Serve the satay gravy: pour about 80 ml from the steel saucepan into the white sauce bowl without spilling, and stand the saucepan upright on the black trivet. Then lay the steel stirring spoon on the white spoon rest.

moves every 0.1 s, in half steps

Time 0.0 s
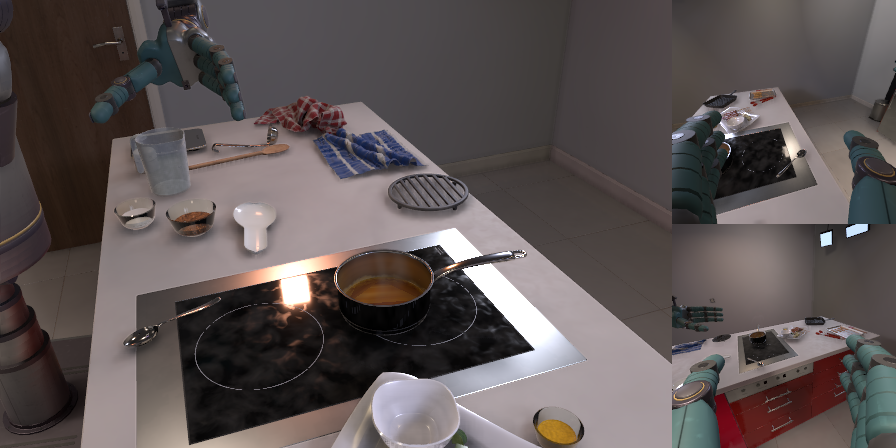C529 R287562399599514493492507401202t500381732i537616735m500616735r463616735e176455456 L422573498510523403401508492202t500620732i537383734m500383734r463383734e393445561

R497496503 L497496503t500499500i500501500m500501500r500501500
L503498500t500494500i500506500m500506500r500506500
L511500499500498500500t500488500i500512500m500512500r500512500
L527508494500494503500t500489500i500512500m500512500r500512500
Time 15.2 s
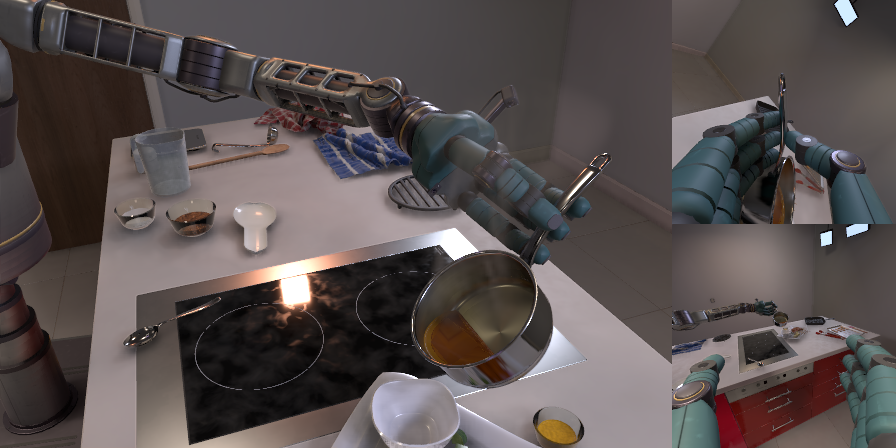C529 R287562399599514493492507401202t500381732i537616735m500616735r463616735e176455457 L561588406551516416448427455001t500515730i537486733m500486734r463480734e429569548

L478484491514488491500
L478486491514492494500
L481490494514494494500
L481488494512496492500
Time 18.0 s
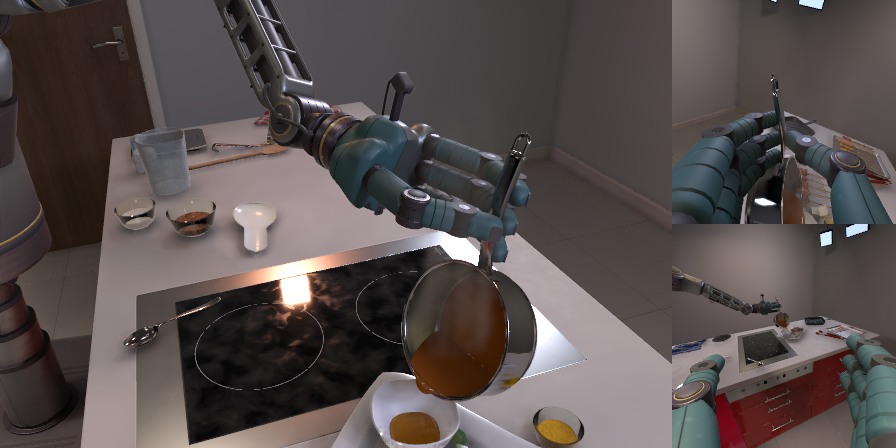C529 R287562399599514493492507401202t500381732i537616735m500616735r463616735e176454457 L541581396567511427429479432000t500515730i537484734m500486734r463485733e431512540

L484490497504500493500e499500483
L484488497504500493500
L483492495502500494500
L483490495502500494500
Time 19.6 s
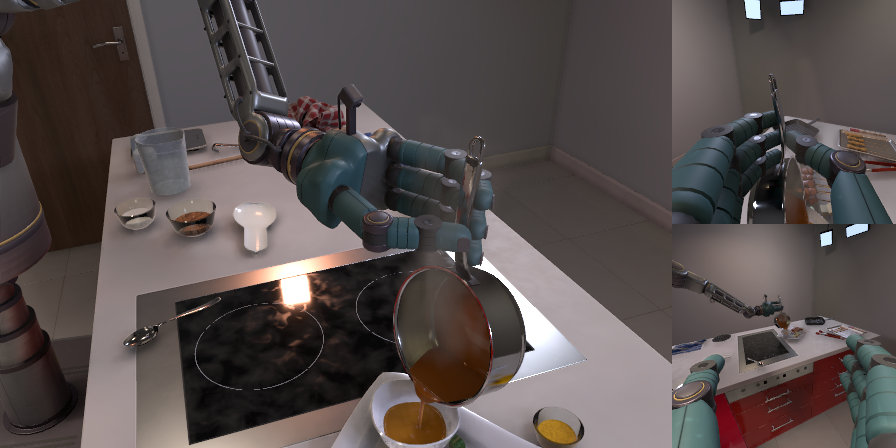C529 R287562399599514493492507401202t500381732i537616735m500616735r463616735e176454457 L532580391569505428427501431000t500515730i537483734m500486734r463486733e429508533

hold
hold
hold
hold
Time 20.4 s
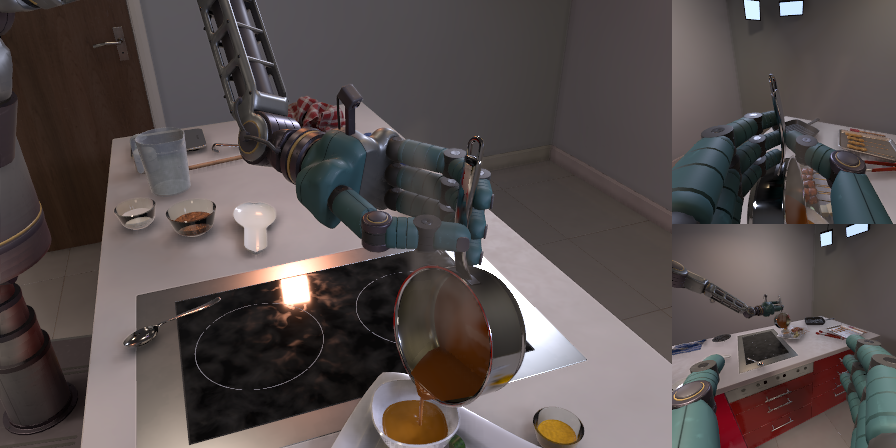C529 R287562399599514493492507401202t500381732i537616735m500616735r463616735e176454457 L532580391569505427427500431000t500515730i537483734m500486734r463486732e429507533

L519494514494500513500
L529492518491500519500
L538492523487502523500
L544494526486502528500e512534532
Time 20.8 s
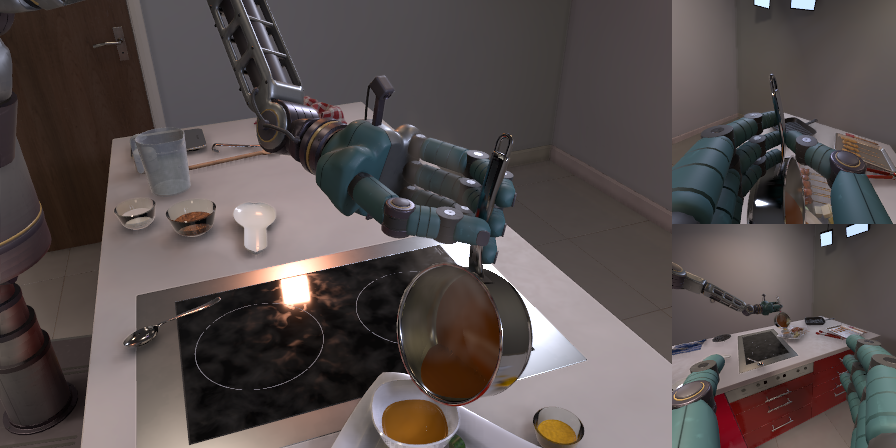C529 R287562399599514493492507401202t500381732i537616735m500616735r463616735e176454457 L539581394567510427428484432000t500515730i537483734m500486734r463486733e430509536

L546500530485500529500
L543502530483500531500
L539502532483500531500
L539500537483498531500
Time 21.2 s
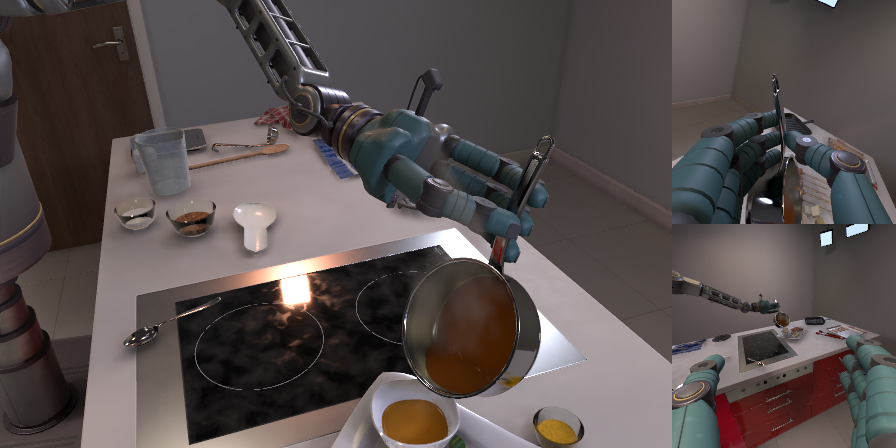C529 R287562399599514493492507401202t500381732i537616735m500616735r463616735e176454457 L547583399565515425433464435000t500515730i537484733m500486734r463485733e432516543

L537500546483496531500
L533500553483492531500e507544544
L529500558482492529500e504542547
L528500559481490531500e504542544
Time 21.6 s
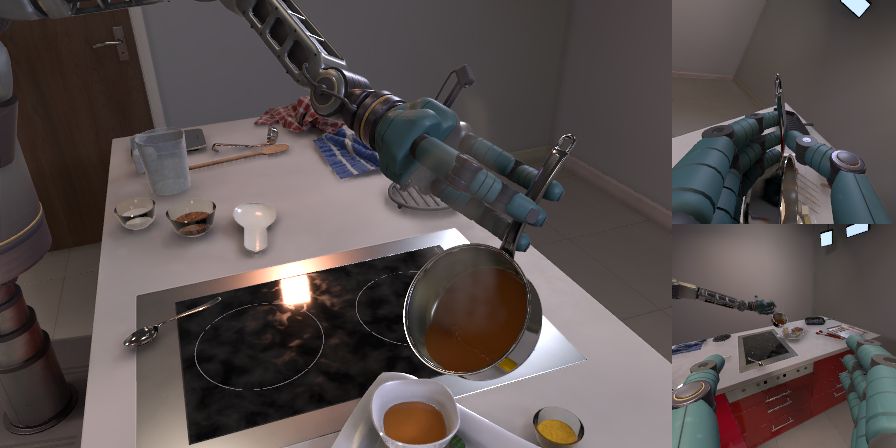C529 R287562399599514493492507401202t500381732i537616735m500616735r463616735e176455457 L555585411564522426448442438000t500515730i537485733m500486734r463483734e433522552

L528504562479490530500i500507498r500518492e502538540
L525506565479490530500e501536541
L522512568480490528500e498536544
L523510574479486527500e498532544
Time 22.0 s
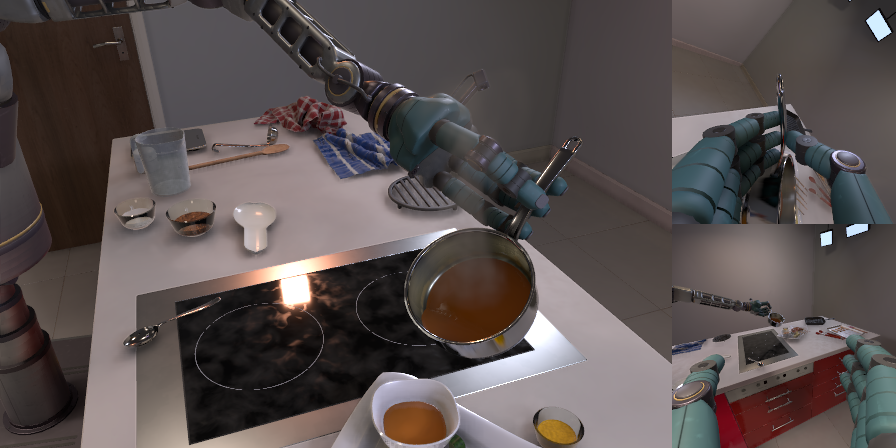C529 R287562399599514493492507401202t500381732i537616735m500616735r463616735e176455457 L561588424565525428466425443000t500515730i537486733m500486734r463482734e433526562

L519510578479484527500e498520541
Re501504496 L513516584479484527500e495512541
L511516587480482525500e495496539
L510520592479480524500e494492537
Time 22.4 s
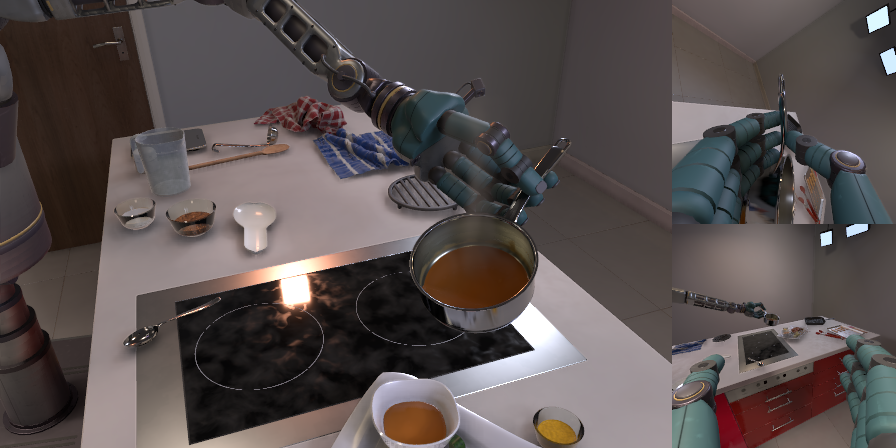C529 R287562399599514493492507401202t500381732i537616735m500616735r463616735e176455457 L565593441569527433486414451000t500515730i537487733m500486734r463481734e432526571

L503520593479478524500t500483493i500504498r500521491e492480536
L497520597479478521500e491468532
L492516600480476520500e489460530
L485518599481474518500e489454522
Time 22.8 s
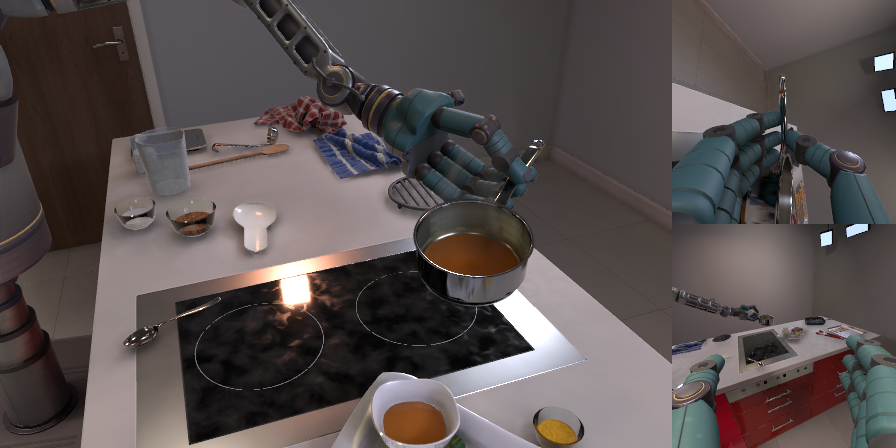C529 R287562399599514493492507401202t500381732i537616735m500616735r463616735e176455457 L565598461577527442505407464000t500515730i537487733m500486734r463481734e430519579

L481516603484470515500
L477512592484472512500
L483506568489478509500
L487502542493486507500
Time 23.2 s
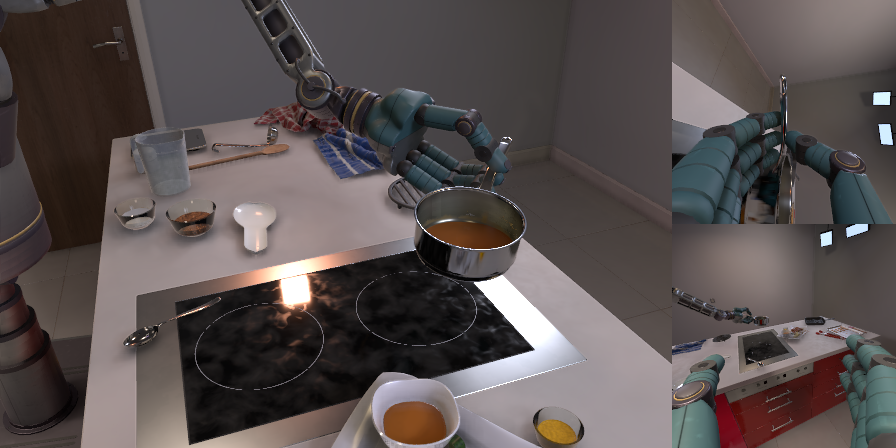C529 R287562399599514493492507401202t500381732i537616735m500616735r463616735e176455457 L561602478584527453515405473000t500515730i537487732m500486734r463480735e427510583

L489496525495490506500
L487498526495490506500e500480484
L486500525495490503500i500502499r500523489e500462460
L486500525495490503500e500438422
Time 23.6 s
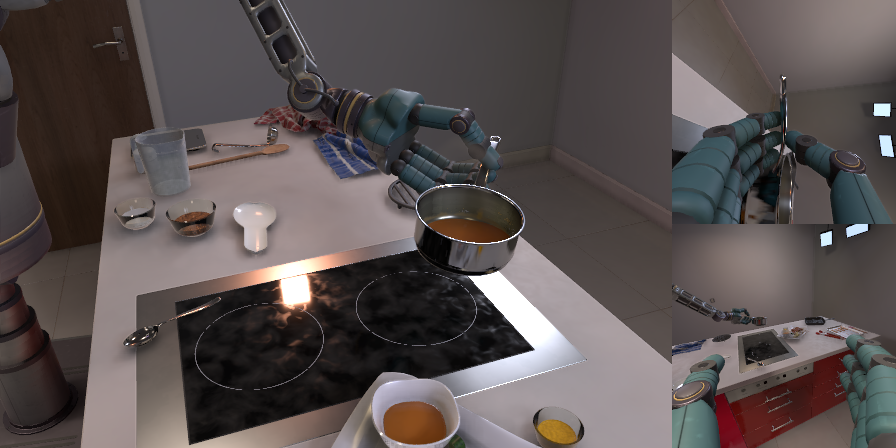C529 R287562399599514493492507401202t500381732i537616735m500616735r463616735e176455457 L559603483587527459518405476000t500515730i537487732m500486734r463480734e426504580

L486500525493492505500e498426391
L490496520496492504500e493428379
L497484519497492503500e489440389
L501484511e491464428
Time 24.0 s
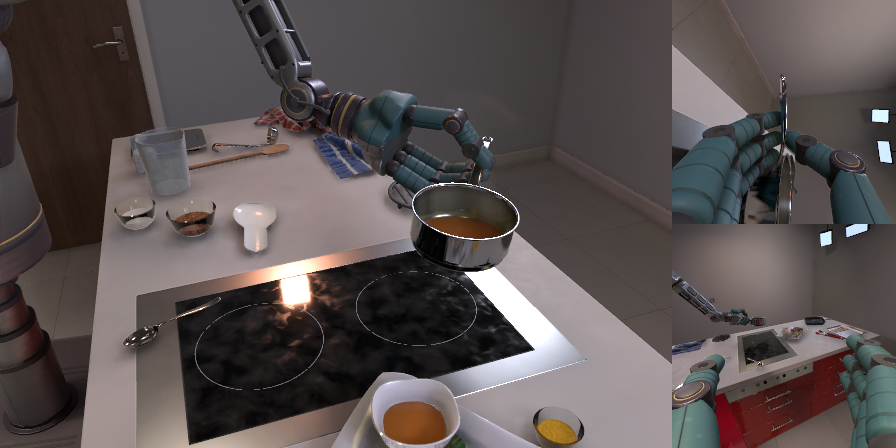C529 R287562399599514493492507401202t500381732i537616735m500616735r463616735e176455457 L557604487588526461519404478000t500515730i537487732m500486734r463480734e425491559

L502484507497496503500e497486468
hold
L497492500
L496490499
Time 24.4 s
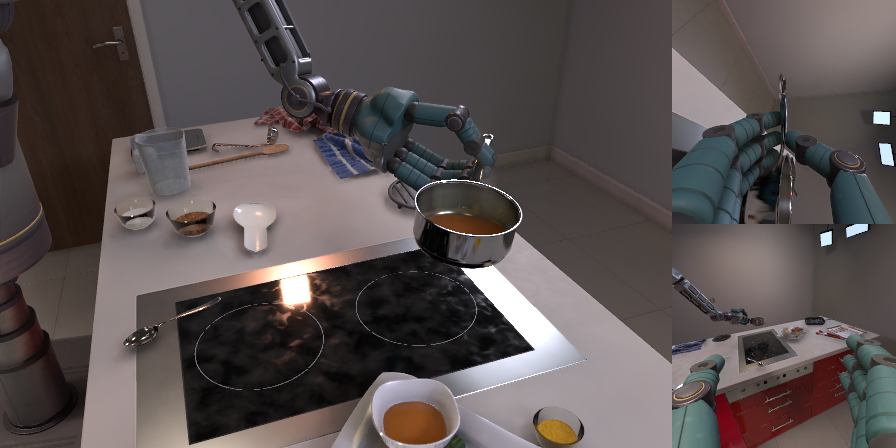C529 R287562399599514493492507401202t500381732i537616735m500616735r463616735e176455457 L558603487589527462520405477000t500515730i537487732m500486734r463480734e425489555

hold
L496492502
L497494503495500503500
L497494503493500502500
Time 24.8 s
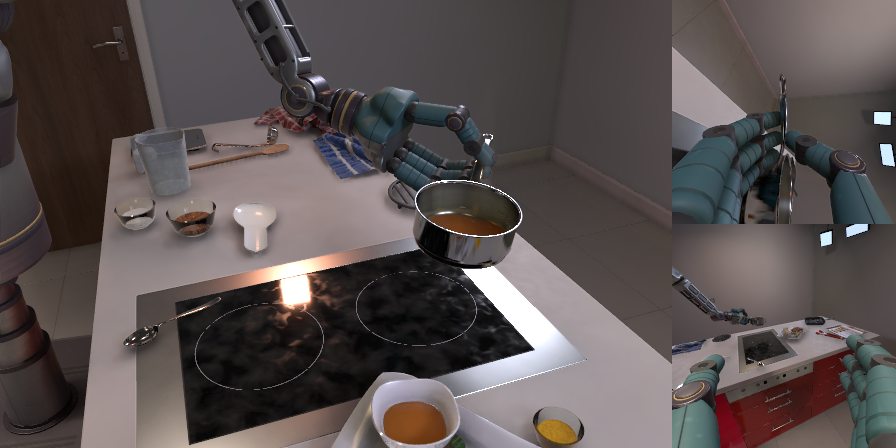C529 R287562399599514493492507401202t500381732i537616735m500616735r463616735e176455457 L558603487588528462520405477000t500515730i537487732m500486734r463480734e425488555

L497492503493500502500
hold
hold
L495492509
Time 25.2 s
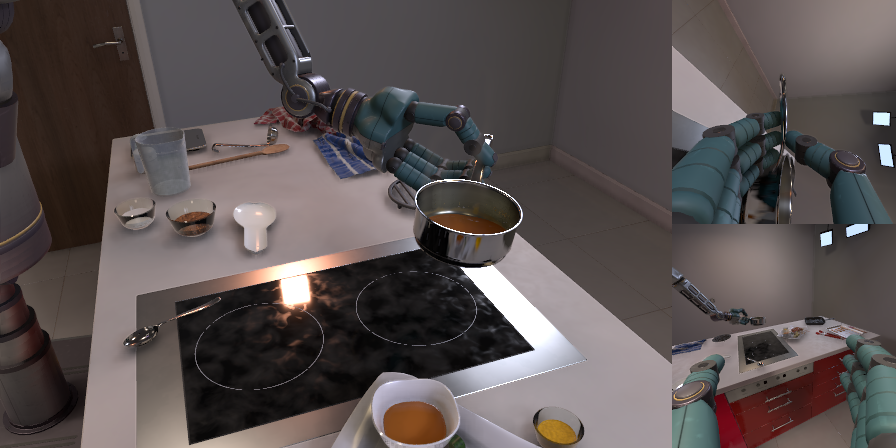C529 R287562399599514493492507401202t500381732i537616735m500616735r463616735e176455457 L558603487588527462520405478000t500515730i537487732m500486734r463480734e425489555

L496494520493500502500i500502500r500524489
L498496541493502502500
L501498559494504500500
L504500586494504498500
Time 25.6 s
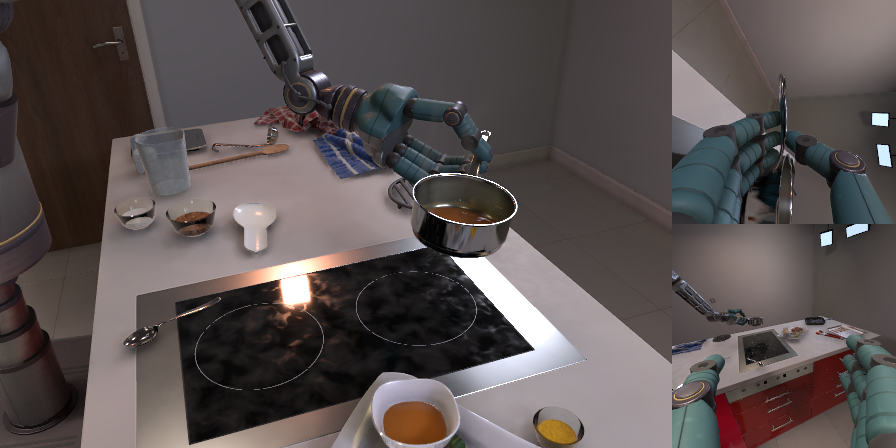C529 R287562399599514493492507401202t500381732i537616735m500616735r463616735e176455457 L558604496588527461520404479000t500515730i537487733m500486734r463480734e424489559

L503500602493506496500
L504502616491508495500e500528578
L504502619493510493500e501536584
L503502620491510492500e499540579
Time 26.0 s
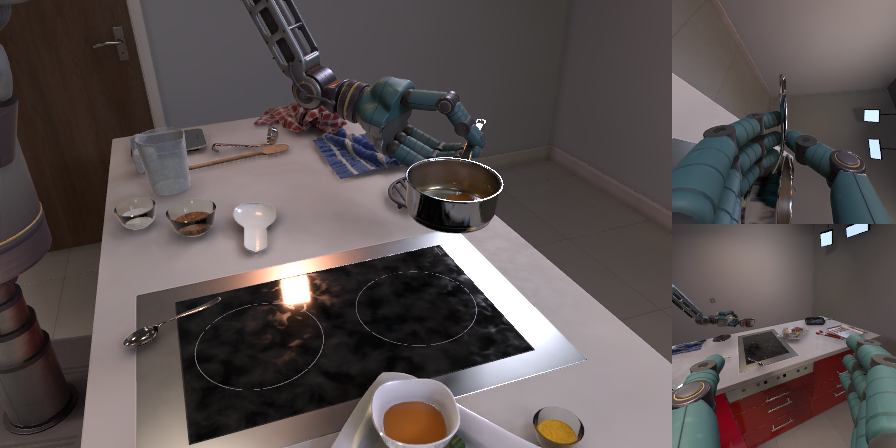C529 R287562399599514493492507401202t500381732i537616735m500616735r463616735e176455457 L559605518587522456514403479000t500515730i537487733m500486734r463480734e424492573

L504504619491510492500e500546572
L507504619491510492500e497548570
L509504620491510495500e497550567
L510502618493510496500e495548560
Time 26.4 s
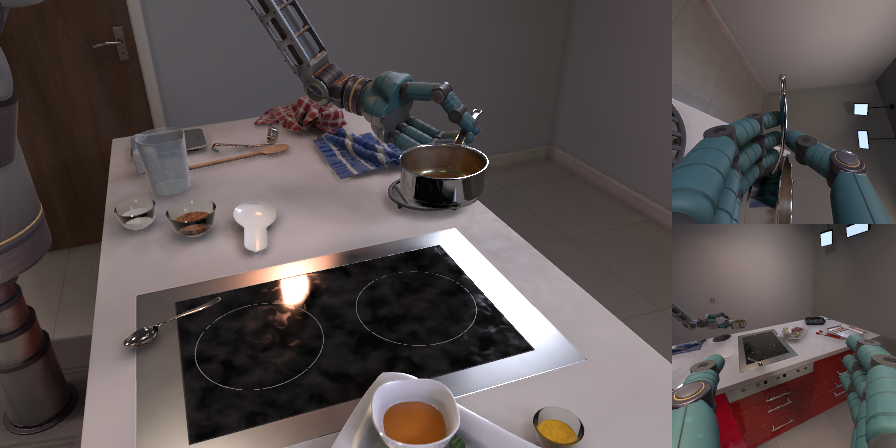C529 R287562399599514493492507401202t500381732i537616735m500616735r463616735e176455456 L561607542584517448508402481000t500515730i537487733m500486734r463481734e423500587

L510502618493508499500e496550553
L511504617494508500500e496550544
L511506617496508502500e494556546
L511510617497506500500
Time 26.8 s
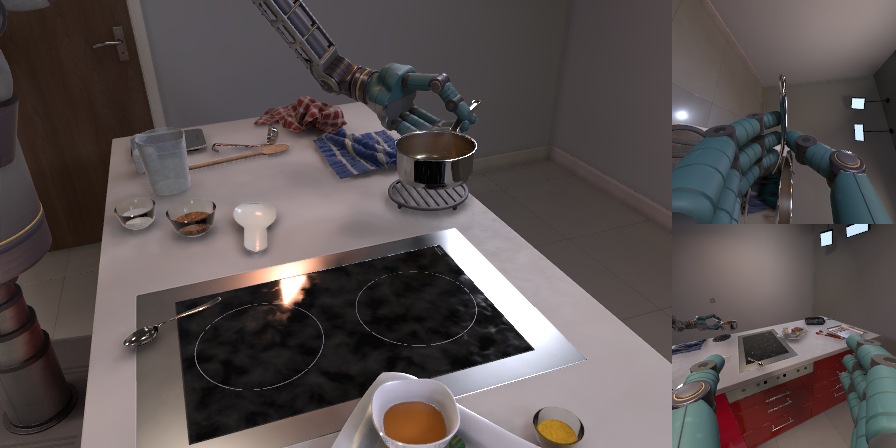C529 R287562399599514493492507401202t500381732i537616735m500616735r463616735e176455457 L563609565580516442506402481000t500515730i537487733m500486734r463481734e422510597

L510520616494504500500
L508534606494504500500
L507546595
L504552573497500500500
